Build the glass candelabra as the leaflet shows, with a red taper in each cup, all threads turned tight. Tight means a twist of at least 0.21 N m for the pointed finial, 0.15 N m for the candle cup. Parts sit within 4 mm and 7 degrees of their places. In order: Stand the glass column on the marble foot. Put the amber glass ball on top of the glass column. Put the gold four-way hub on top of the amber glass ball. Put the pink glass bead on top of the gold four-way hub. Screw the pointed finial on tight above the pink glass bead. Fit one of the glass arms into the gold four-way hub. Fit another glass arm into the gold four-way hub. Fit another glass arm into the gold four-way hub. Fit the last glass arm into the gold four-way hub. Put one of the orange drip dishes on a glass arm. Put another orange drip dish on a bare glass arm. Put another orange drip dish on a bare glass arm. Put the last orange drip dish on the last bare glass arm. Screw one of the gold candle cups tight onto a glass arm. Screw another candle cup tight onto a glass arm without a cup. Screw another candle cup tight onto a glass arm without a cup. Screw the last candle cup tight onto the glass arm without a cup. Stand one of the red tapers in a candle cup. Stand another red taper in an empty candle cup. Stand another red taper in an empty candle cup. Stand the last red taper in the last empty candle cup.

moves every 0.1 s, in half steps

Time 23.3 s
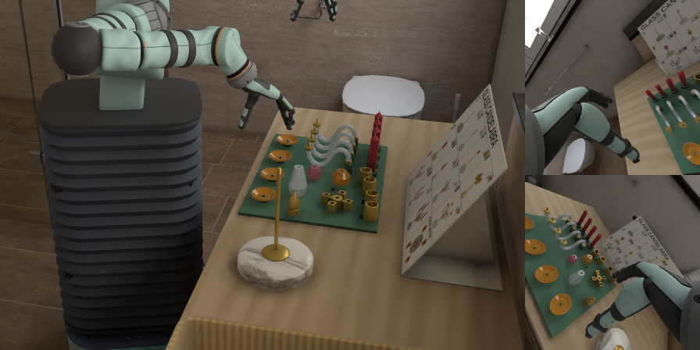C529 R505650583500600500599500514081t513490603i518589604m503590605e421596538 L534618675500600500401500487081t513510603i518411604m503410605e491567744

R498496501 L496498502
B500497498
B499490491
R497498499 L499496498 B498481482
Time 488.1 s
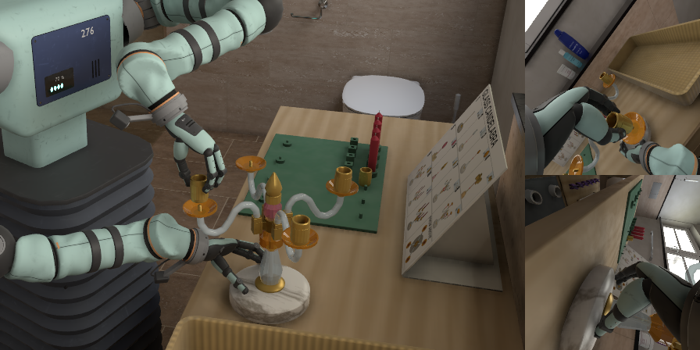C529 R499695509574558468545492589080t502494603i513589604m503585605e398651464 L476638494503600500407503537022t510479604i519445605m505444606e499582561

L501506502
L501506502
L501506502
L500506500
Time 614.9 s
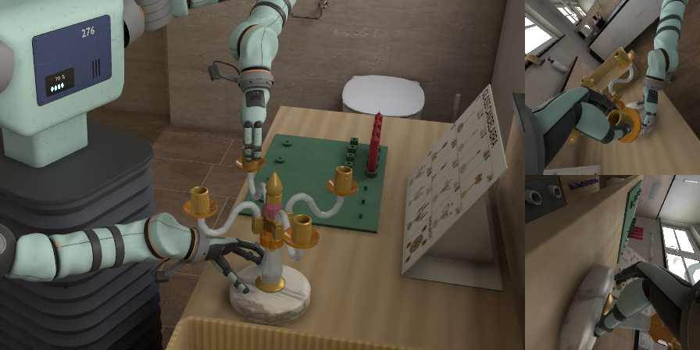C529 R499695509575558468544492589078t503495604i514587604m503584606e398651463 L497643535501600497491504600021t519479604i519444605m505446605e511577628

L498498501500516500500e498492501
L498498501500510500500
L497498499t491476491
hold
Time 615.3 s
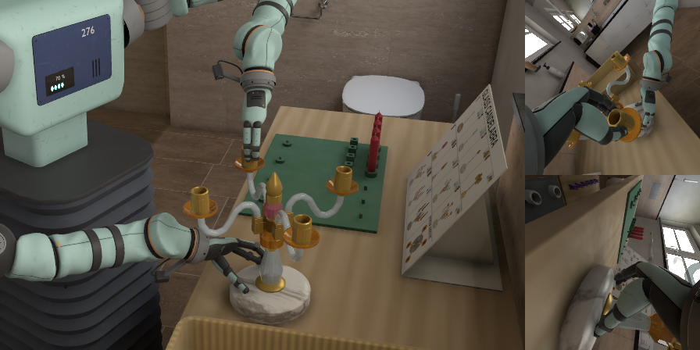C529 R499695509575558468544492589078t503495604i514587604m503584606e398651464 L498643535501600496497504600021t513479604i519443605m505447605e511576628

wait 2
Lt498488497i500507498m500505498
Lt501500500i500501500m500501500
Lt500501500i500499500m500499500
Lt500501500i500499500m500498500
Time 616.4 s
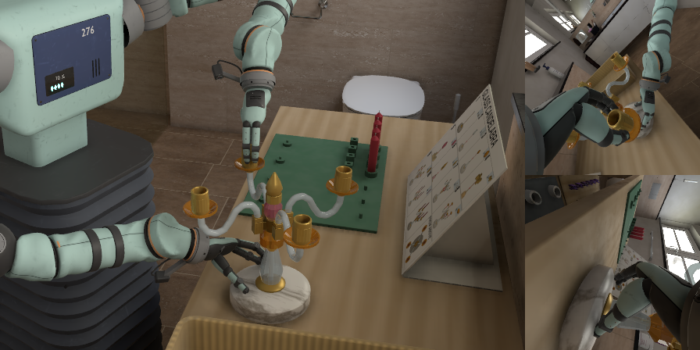C529 R499695509575558468544492589078t503495604i514587604m503584606e398651463 L497643535501600496497504600039t513486604i520434605m505435605e511576628

Lt500501500
hold
hold
L496498500499486498500t500501500i500499500m500499500
L493498499501470497500t500497500i500503500m500503500
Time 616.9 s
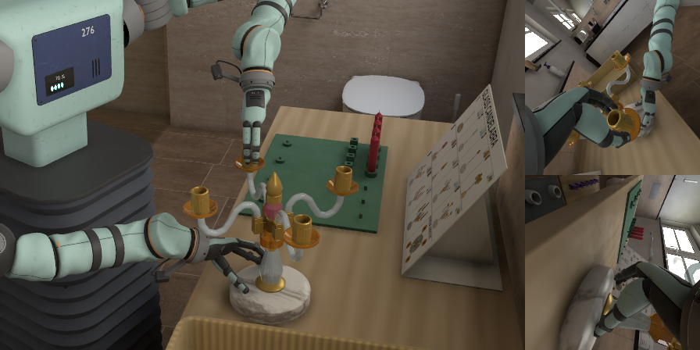C529 R499695509575558468544492589078t503495604i514587604m503584606e398651463 L497643535502600496493504600042t513488604i520433605m505433605e511577628

L495498498500452500500t500495500i500505500m500505500
L497498499498440501500m500505500
L499496498498444501500t500496500i500505500m500505500
L499496498498458501500t500496500i500505500m500505500
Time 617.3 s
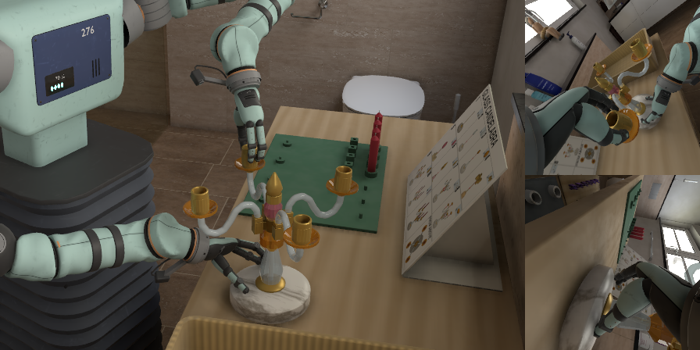C529 R499695509575558468544492589078t503495604i514587604m503584606e398651463 L497643535503600497455504589032t513483604i520438605m505439605e513578623

L499498498498478501500i500505500m500505500
Lt500496500i500505500m500505500
Lt500501500i500505500m500505500
Lm500500499
Lt501489498i499505499m500505498
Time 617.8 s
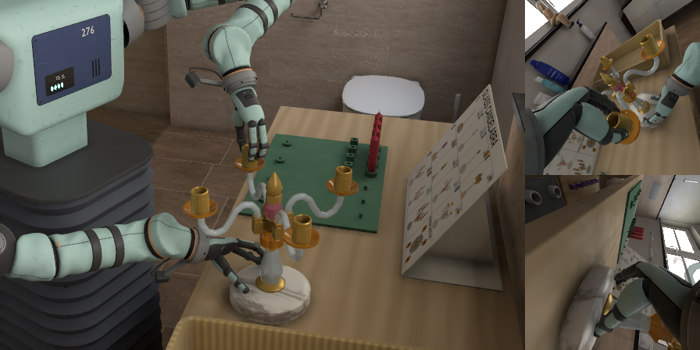C529 R499695509575558468544492589078t503495604i514587604m503584606e398651464 L497643535503600496447505585026t513482604i520444606m506443605e513578621

Lt502476493i499510497m499510496
L498498501502502499500t502473491i498513495m499513495
L500498500502504499500t501480494i499511496m499510496
L500498500500514500500t502480494i498512496m500512496
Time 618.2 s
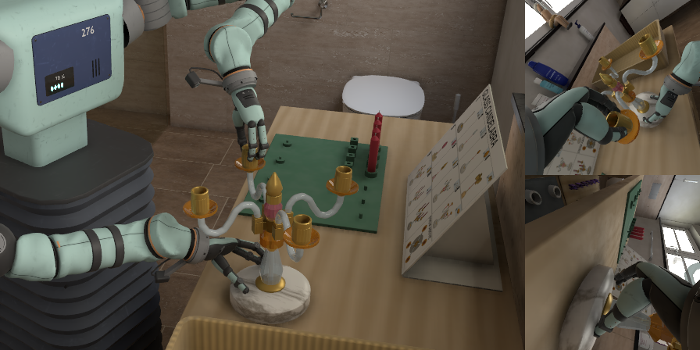C529 R499695509575558468544492589078t503495604i514587604m503584606e398651463 L497643535503600497449504586022t513479604i520445605m505444605e513578621

L500498500500526500500
L498498501502532499500t501479493
L498498501502534499500t500476492i498513496m500512495
L497498499500530500500t499473490i498515495m500513494
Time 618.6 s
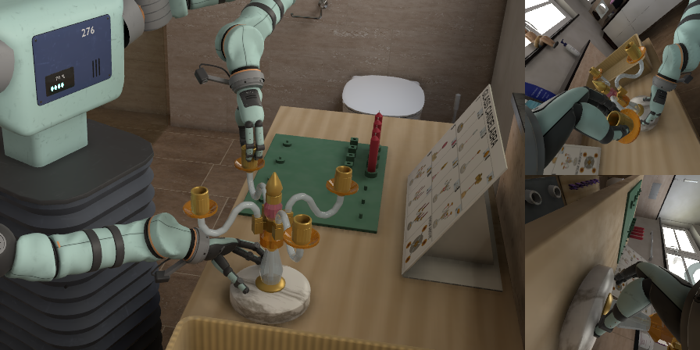C529 R499695509575558468544492589078t503495604i514587604m503584606e398651464 L497643535503600497471504596021t517479604i520445605m505446605e512578625

L497498499500526500500t498471488i498517494m500514494e497490511
L498498501500522500500t496471488
L497498499500516500500
Lt494472489
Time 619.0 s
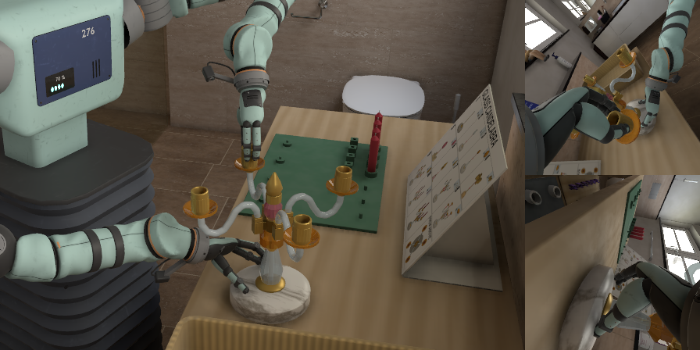C529 R499695509575558468544492589078t503495604i514587604m503584606e398651463 L497643535502600496484504599020t519478604i520445605m505446605e511577627

L498498501500504500500
hold
Lt493472489
hold
Lt492472488
hold
Lt491472488i498516494
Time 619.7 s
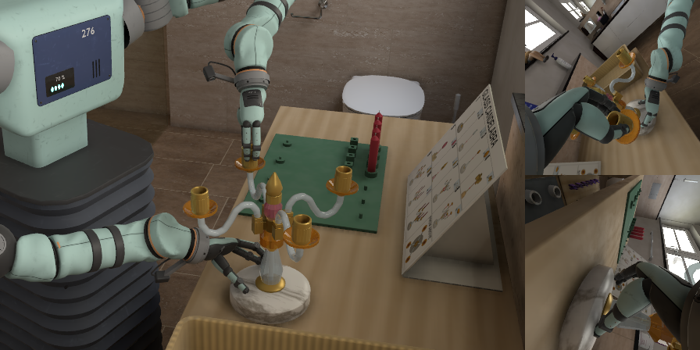C529 R499695509575558468544492589078t503495604i514587604m503584606e398651463 L497643535502600496485504599021t518478604i520445605m505445605e511577627

hold
hold
Lt497479493i499510497m500513495
Lt499493498i500503499m500505498
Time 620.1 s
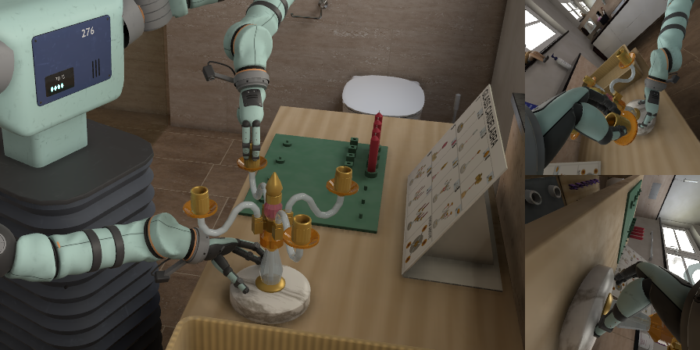C529 R499695509575558468544492589078t503495604i514587604m503584606e398651463 L497643535502600496485504599020t513478604i520447605m505443606e511577627

Lt501501500i500499500m500501500
Lt501501500i499498500m500499500
Lt500502500i499498500m500499500
Lt500502500i500497500m500498500
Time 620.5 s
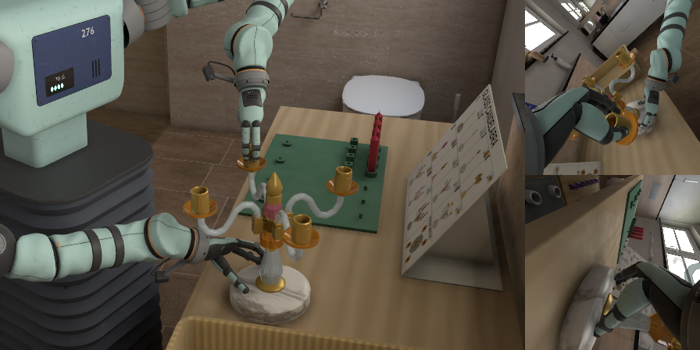C529 R499695509575558468544492589078t503495604i514587604m503584606e398651463 L496643535502600496485504599024t515480604i520445605m505441606e511577627

Lt499505500i500494500m500495499
Lt498509500i500490500m500491499
Lt498507500m500493499
Lt499504500m500497500
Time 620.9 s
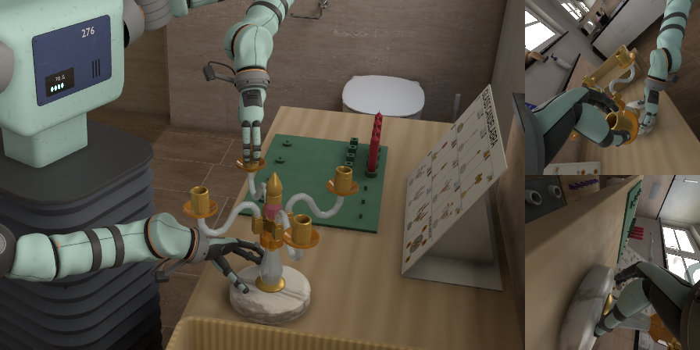C529 R499695509575558468544492589078t503495604i514587604m503584606e398651463 L497643535502600496485504599040t514487604i520436605m505434605e511577627

hold
Lt499500500
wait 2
L500498500500486500500i500499500m500499500
L503498501499472503500t500497500i500502500m500503500
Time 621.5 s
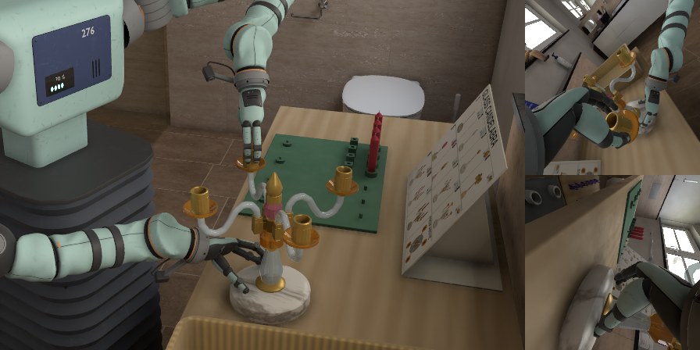C529 R499695509575558468544492589078t503495604i514587604m503584606e398651463 L497643535502600496481504598042t513488604i520434605m505434605e511577627

L502498499499462503500t500495500i500505500m500505500
L500498500499458503500t500495500
L500498500500462500500t500496500i500504500m500505500
L499498498500472500500t500496500i500504500m500505500
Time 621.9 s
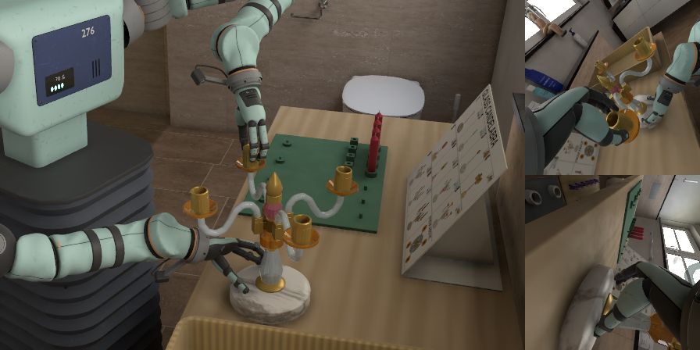C529 R499695509575558468544492589078t503495604i514587604m503584606e398651463 L497643536502600496454504588032t513483604i520439605m505439605e513578624

L499498498500486500500i500504500m500505500
Lt500496500i500504500m500505500
Lt500496500i500504500m500505500
Lt500501500i500504500m500500499
Lt500494499i499502500m500503499
L498498501500502500500t501482495i499506498m500509496
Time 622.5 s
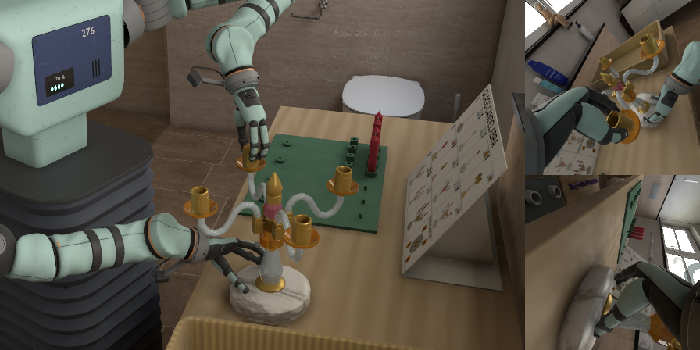C529 R499695509575558468544492589078t503495604i514587604m503584606e398651463 L497643535502600496448504585025t513481604i520443605m505443605e513578622

Lt503473491i498511497m500513495
L500498500500504500500t502480494i499509497m500511496
L499498498500518500500t502480494i499511497m500512496
L499498498502532499500
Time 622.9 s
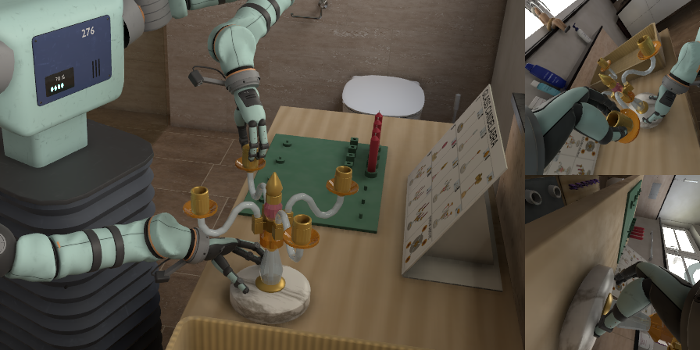C529 R499695509575558468544492589078t503495604i514587604m503584606e398651463 L497643535502600496454504589022t514479604i520444605m505444605e513578624

L500498500502538499500i498510497
L500498500500540500500t499476492i498511497m500512495
L498498501500538500500t497473490i498513496m499513495
L498498501502532499500t496471488i498515495m499514494e496490506
